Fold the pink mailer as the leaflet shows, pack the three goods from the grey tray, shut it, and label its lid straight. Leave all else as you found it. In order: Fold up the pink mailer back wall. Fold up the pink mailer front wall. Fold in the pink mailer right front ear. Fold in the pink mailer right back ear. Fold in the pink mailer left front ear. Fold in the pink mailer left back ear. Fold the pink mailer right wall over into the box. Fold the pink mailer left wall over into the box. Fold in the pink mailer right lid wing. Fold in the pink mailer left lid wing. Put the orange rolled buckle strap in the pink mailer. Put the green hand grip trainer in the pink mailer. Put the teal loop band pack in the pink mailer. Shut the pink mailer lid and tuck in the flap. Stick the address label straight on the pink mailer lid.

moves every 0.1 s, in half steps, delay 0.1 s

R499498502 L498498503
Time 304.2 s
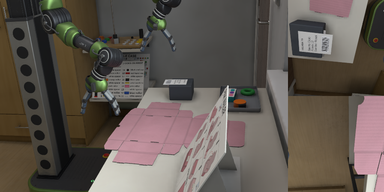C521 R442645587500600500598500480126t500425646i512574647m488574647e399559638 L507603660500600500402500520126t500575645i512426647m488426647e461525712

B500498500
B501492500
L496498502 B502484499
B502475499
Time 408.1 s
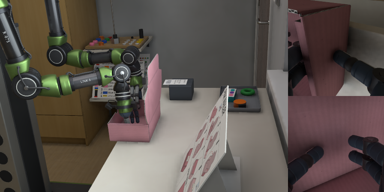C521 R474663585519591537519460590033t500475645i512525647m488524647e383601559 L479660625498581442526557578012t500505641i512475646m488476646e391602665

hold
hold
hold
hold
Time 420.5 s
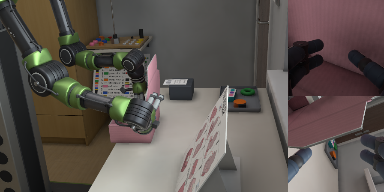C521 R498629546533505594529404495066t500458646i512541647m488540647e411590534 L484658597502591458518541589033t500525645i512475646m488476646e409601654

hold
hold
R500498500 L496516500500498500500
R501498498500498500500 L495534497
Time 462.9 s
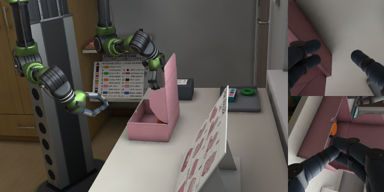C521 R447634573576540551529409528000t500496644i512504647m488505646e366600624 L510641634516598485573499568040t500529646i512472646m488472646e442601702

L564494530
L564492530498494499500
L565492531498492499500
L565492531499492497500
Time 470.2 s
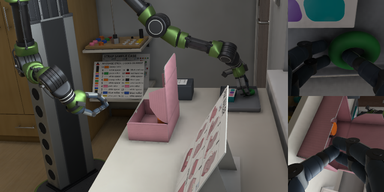C521 R447634573576540551529409528000t500496644i512504647m488505646e366600624 L610664655531594484545500589016t500516645i512480646m488486647e509579672

Lt500499500m500501500
Lt500496498i500502499m500504498
L496500502t500493497i500505499m500507497
L496488502t500491496i500507498m500508496
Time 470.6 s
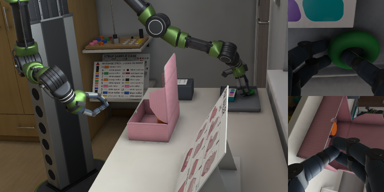C521 R448634573576540551529409528000t500496644i512504647m488505646e366600624 L610664655531594484545500589012t500514645i512482645m488487647e509579672

L496468502
L499438502t500493497i500504499m500508497
L497422501t500495498i500502499m500506498
L497438501t500494498
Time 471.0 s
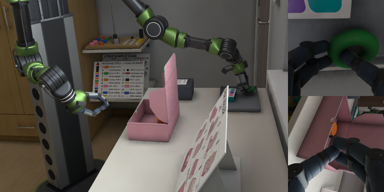C521 R448634574576540551529409528000t500496644i512504647m488505646e366600624 L610656655531594485545500589011t500514644i512483645m488488646e505582673

L496468500t500493498i500503500m500507498
Lt500492497i500505499m500508497
Lm500509497
Lt500492497i500506498
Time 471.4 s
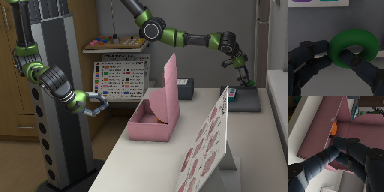C521 R448634573576540551529409528000t500496644i512504647m488505646e366600624 L610652655530594485545500589010t500513644i512483646m488488646e504583673

hold
hold
hold
hold
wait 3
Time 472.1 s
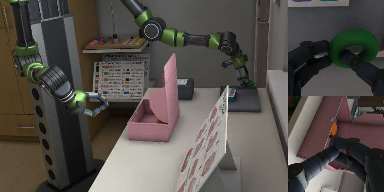C521 R448634573576540551529409528000t500496644i512504647m488505646e366600624 L610652655531594485545500589010t500513645i512483646m488488646e504583673

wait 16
L456486493500510500500
L414474485500520500500
L380466479500528500500
L374460478500530500500
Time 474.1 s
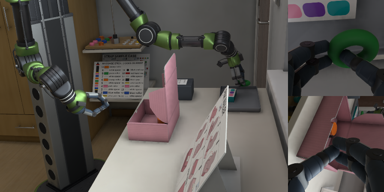C521 R448634573576540551529409528000t500496644i512504647m488505646e366600624 L601650654529594483551500586010t500513645i512484646m488488646e497588675

L372462477500530500500
L375466476500530500500
L376466475500530500500
L375466476499530502500
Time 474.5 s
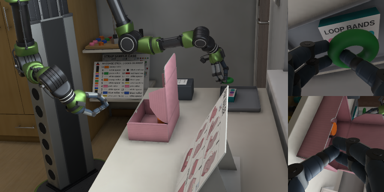C521 R447634573576540551529409528000t500496644i512504647m488505646e366600624 L579644649526594478566499575010t500513645i512484646m488488646e475598680

L375466476499530502500
L374470478499530502500
L374480478500530500500
L375490476500530500500
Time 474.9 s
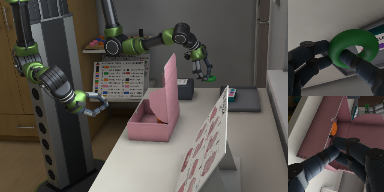C521 R447634573576540551529409528000t500496644i512504647m488505646e366600624 L557638645521594473579500562010t500513645i512484646m488488646e457602686

L375500476499532502500
L373504475499532502500
L372508477499532502500
L372510477500530500500
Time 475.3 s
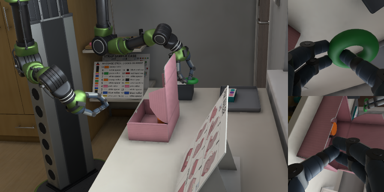C521 R448634573576540551529409528000t500496644i512504647m488505646e366600624 L531638640515594470590500543010t500513645i512484646m488488646e438601698

L372510477498530499500
L374508478499530502500
L376508475499530502500
L382508469499530502500
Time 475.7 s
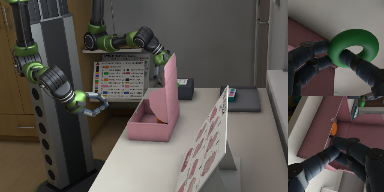C521 R447634573576540551529409528000t500496644i512504647m488505646e366600624 L511640637510594468596499528010t500513645i512484646m488488646e430598709

L402508446499526502500
L424504419499520502500
L447502396499514502500
L458502381499512502500m500510496
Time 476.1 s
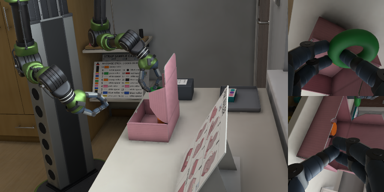C521 R447634574576540551529409528000t500496644i512504647m488505646e366600624 L494641626505594467599500514010t500513645i512484646m488488646e433596719

L464502375499512502500
L464500375500512500500
L465498376500512500500
L465498376500510500500
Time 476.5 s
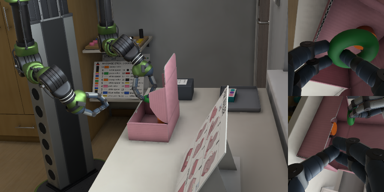C521 R448634573576540551529409528000t500496644i512504647m488505646e366600624 L488641604503594466600500507010t500513645i512484646m488488646e445601706

L469498378497510501500
L476500385497510501500
L509506404499508502500
L545512427500506500500
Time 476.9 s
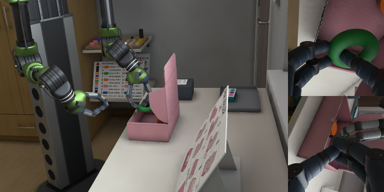C521 R447634573576540551529409528000t500496644i512504647m488505646e366600624 L483642580500594466600500500010t500513645i512484646m488488646e451602683

L565514455
L562512473
L541506489
Lt500494498i500504499m500508497
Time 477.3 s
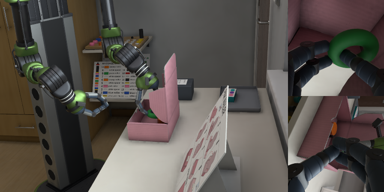C521 R447634573576540551529409528000t500496644i512504647m488505646e366600624 L493644573499594466600500498010t500513645i512484646m488489646e453601676

Lt500495499i500503499m500507497
hold
hold
Lt500494498
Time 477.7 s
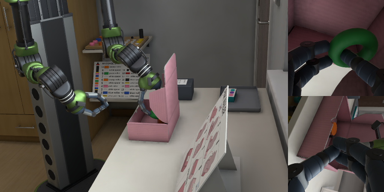C521 R447634573576540551529409528000t500496644i512504647m488505646e366600624 L494644573500594466600500498011t500514645i512484645m488489646e454601675

hold
L501500503
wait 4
L499530502
L499562502
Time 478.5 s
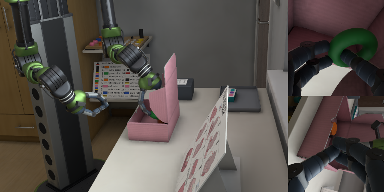C521 R447634573576540551529409528000t500496644i512504647m488505646e366600624 L494645573500594466600500498011t500514646i512484645m488489646e454601675

L500582504
L501578503
L499564502t500492497i500504499
L499550502t500491496m500508497
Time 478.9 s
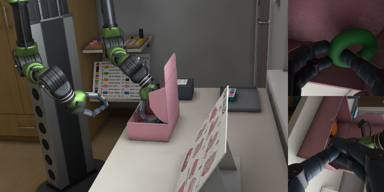C521 R447634573576540551529409528000t500496644i512504647m488505646e366600624 L494657573500594466600500498011t500514646i512484645m488489646e453601676

L499534502t500490496i500505499
L499522502t500494497i500502499m500506498
Lt500495498i500503499
hold
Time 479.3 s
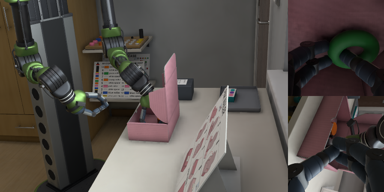C521 R447634573576540551529409528000t500496644i512504647m488505646e366600624 L494664573500594466600500498010t500513645i512483646m488488647e454601675

Li500504499m500508497
Lt500493498i500505499m500509497
Lt500492497i500506498m500510496
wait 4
Lt500496499i500503499m500506498
Lt500499500i500501500m500501500
Lt500501500i500499500m500499500
Lt500503500i500497500m500497500
Lt500504500i500496500m500496500
Lt500508500i500492500m500491500
